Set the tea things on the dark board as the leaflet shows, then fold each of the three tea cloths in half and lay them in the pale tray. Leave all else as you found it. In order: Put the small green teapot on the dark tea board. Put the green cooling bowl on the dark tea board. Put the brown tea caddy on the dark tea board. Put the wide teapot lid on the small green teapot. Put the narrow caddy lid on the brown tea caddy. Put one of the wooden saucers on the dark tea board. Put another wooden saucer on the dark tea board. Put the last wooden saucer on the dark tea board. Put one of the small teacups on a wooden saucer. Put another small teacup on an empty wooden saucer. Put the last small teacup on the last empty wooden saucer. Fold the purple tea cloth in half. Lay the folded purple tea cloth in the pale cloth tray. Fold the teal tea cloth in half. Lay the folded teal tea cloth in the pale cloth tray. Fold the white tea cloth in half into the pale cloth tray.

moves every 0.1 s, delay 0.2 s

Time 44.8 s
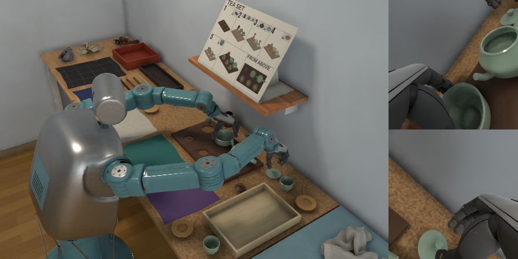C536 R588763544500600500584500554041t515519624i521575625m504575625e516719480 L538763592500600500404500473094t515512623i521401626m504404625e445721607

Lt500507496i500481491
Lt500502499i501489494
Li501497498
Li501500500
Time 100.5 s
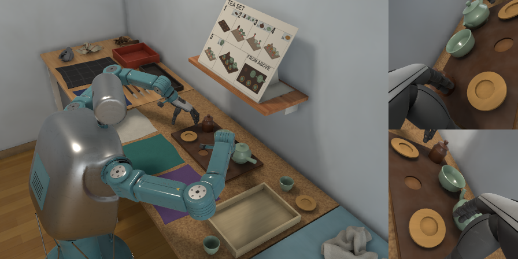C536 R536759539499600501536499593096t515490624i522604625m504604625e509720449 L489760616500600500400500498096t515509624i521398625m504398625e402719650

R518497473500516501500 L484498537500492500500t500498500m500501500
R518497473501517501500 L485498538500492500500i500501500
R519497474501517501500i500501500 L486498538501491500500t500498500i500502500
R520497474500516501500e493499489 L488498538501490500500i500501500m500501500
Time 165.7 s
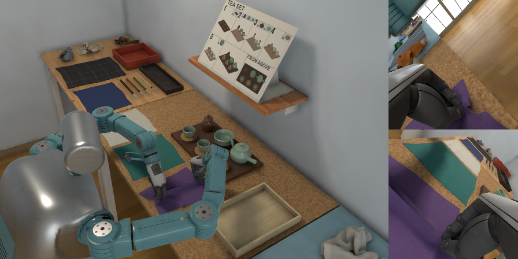C536 R507771529499600501446499584000t516535623i521547624m505546622e511731440 L468771503502600498446502584000t514457622i519444625m504446624e405731575

R500504500 L499504500
R500504500 L500503500
hold
L500501500
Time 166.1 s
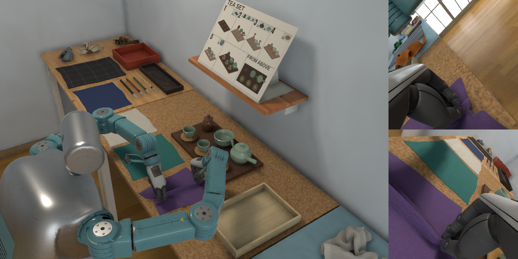C536 R507773528499600501446498584000t516535623i521547624m505547622e511733439 L468773503502600498446502584000t514457622i519444625m504446624e405732575

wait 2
R501502501t502520492i498485493m500499499
Rt501513497i499495497m499504501
R500501502t500499501i500513502m499514503
R499500502t500501501i500510501m499510503
R498499503t500493501i500515500m500512502
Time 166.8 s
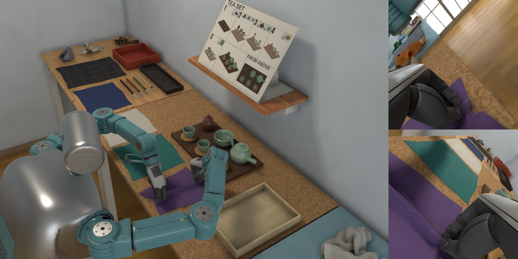C536 R506773529499600501446499584000t516535623i521548625m505548622e511733440 L468773503502600498446502584000t514457622i519444625m504446624e405733575

R498499503t500497501i500505500m500503501
R499499503t500493501i500507500m500506500
Rt500490500i500509500m500510500
Rt500485500i500514500m500515500
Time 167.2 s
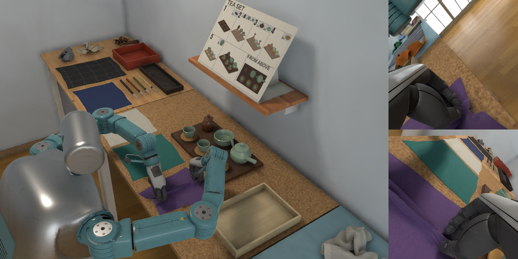C536 R506773530499600501446499584014t515533624i521562626m504561626e511733441 L468773503502600498446502584000t514457622i519444625m504446624e405733575

R499500500i500512500m500512500
Rt500492500
hold
hold
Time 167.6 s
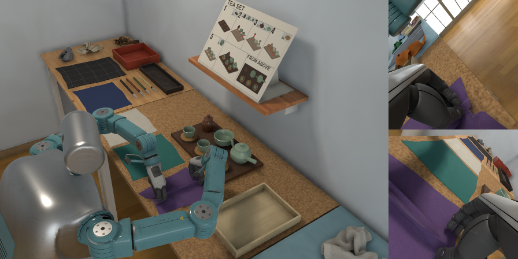C536 R506773530499600501446499584040t515520625i521575626m504575626e511733441 L468773503502600498446502584000t514457622i519444625m504446624e405733575

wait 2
L500501500
R500502499
R499503499 L500502500
R498503498
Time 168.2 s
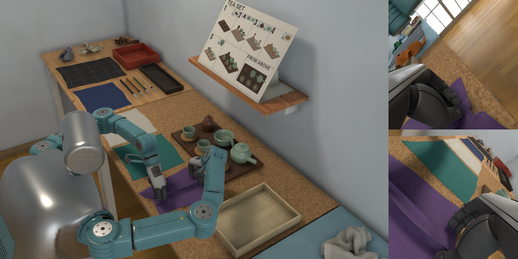C536 R506773530499600501446499584046t515517625i521577626m504577625e511733441 L468773503502600498446502584000t514457622i519444625m504446624e405733575

R498502498 L500502500
R498502498
R499502499 L500502500
R500502499
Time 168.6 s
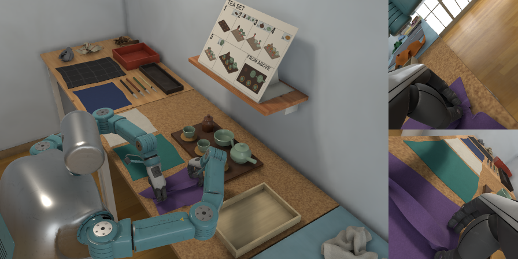C536 R505774529499600501446499584046t515517625i521577626m504577625e511733440 L468773503502600498446503584000t514457622i519444625m504446624e405733575

R500502500 L500502500
R500502500
hold
R500502500 L500502500
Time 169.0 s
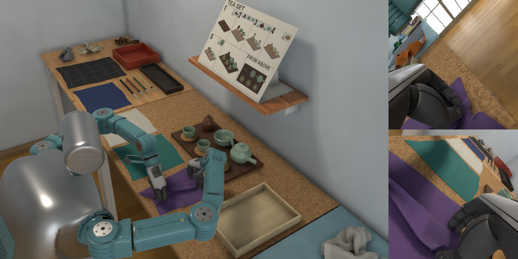C536 R505774529499600501446499584046t515517625i521577626m504577625e511734440 L468774503502600498446503584000t514457622i519444625m504446624e405733575

hold
R500502500t499500500
hold
hold
Rm500501500
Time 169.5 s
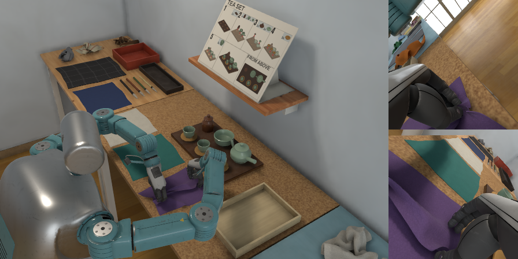C536 R505774529500600501446499584046t515516625i521577626m504577625e511734440 L468774503502600498446503584000t514457622i518444625m504446624e405733575

Rt499494500i500506500m500507500 Lt503488496i502510497m500500499
Rt499486500i500511500m500514500 Lt501514504i503487503m500481503
Rt500478499i500516500m500521499 Lt501540504i502462502m500459502
R501503500t500472498i500517500m501526498 Lt500549502i500459501m500457501
Rt501472494m501525496 Lt500541498i500456496m500467498
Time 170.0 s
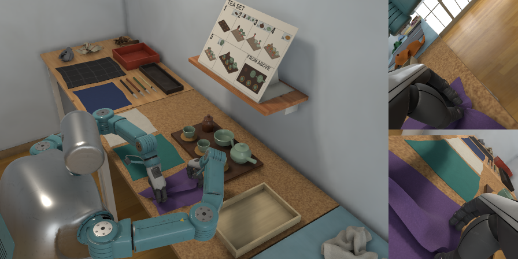C536 R504775529500600501446499584060t515511625i521585626m504586625e511734440 L468774503502600498446502584010t515462624i521440626m504436626e405733575

Rt501479493i500508499m501520496 L500502500t500528494i500471492m500486497
Ri500504499m500501500 Lt500518495i500492498m500497499
Rt500511504i500495501m499495501 Lt500506498i500503501
Rt500527508i500487502m499490502 Lt500496502i500506502
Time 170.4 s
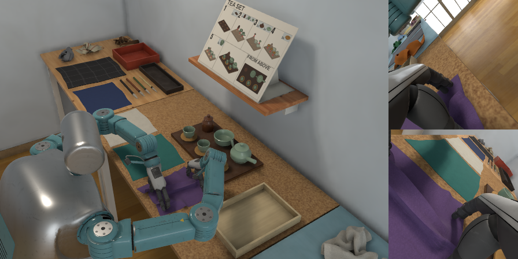C536 R505775529499600501446499584096t516481620i521599626m505613622e511734440 L468774503501600498446502584096t515508624i521394624m504397625e405733575

R499502500t499511505i500503500m500496503 L500501500t500493502
Rm500498502 L501503500t500494502
Rt500495498m500498501 L501504500t500496501i500501500
R501503500t501505501i500493500m500493500 L500503500
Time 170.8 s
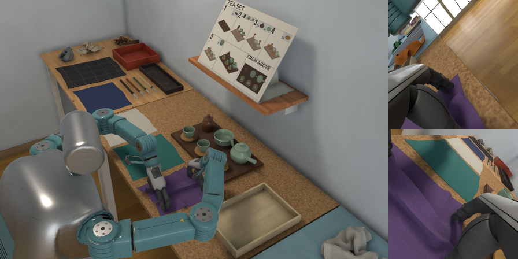C536 R505775529499600502446498584095t515492624i521598626m504606625e511734440 L468774503502600498446502584096t515511623i521398625m504398625e405733575

Rt501514503i500488501m500491500 L500503500t500496501
R501502500i500488501m500491501 Lt500492502i500505501m500504500
Rt500510502i500494500 Lt500485504i500510502m500507501
Rt500506501i500499499 Lt500486503
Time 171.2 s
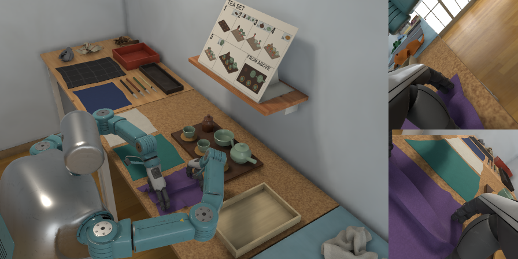C536 R505775529500600501446499584089t515493624i521593626m504600625e511734440 L468775503502600499446502584096t515511623i521399625m504398625e405734575

Rt500503501m500499500 Lt500490502i500505500m500504500
Ri500502500m500499500 L500503500t500495501i500501500m500501500
R500503500t500502500m500499500 Lt500497501
Rt500501500i500501500
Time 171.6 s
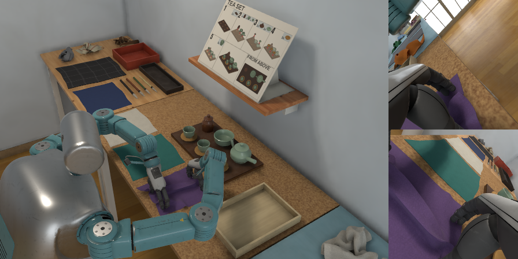C536 R505775529500600501446499584084t515495625i521591626m504597626e511734440 L468775503502600499446502584086t515506625i521406626m504404625e405734575

Ri500501500 Lt501498500i500499499
Li500498499
Rt500501500 Lt501499500
R500501500t501500500 L501501500
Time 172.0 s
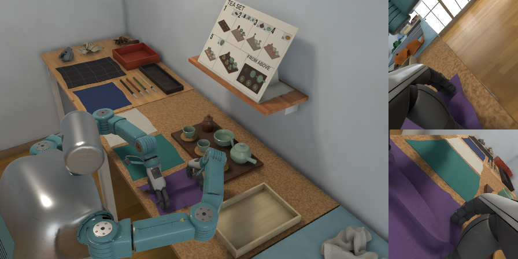C536 R505775529500600501446499584085t515495625i521592626m504597625e511734440 L468775503501600499446502584087t515506625i521405626m504403625e405733575

R500500500t501500500i500501500 L500499500
R500497500t500499500i500503500m500501500 L500496500t500499500i500498500m500499500
R500493500i500505500m500503500 L500493500i500497500m500498500
R500489500t500499500i500506500m500504500 L500490500t500501500i500497500m500497500
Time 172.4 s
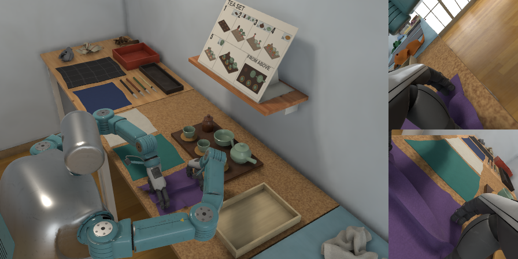C536 R505775529500600501446499584086t515495625i521594626m504597625e511734440 L468774503501600498446502584088t515506625i521404626m504403625e405733575

R501489500t500502500i500502500m500501500 L501490499t500498500i500501500m500501500
R502491498t500505501i500497500m500497500 L502491497t500494501i500504501m500503500
R503493497t500501500i500499500m500498500 L503493496t500498500i500502500m500502500
R504495495t500502499i500498499m500496500 L503495494t500497500i500504500m500505500
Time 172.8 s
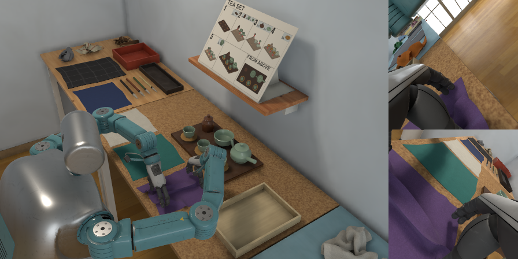C536 R505770529499600501446499584089t515495625i521599626m504599626e511732440 L468770502502600498446502584088t515505625i521402626m504402625e405732574

R505497493t500505499i500498499m500495500 L504498492500501500500t500495499i500506499m500508500
R507499491500501500500t500503500 L505499490t500490500i500510500m500511500
R508500491t500505500i500494500m500495500 L506500489500501501500t500490500i500510500m500506500
R507501491t500504500m500495500 L506500489t500489500i500511500m500508500
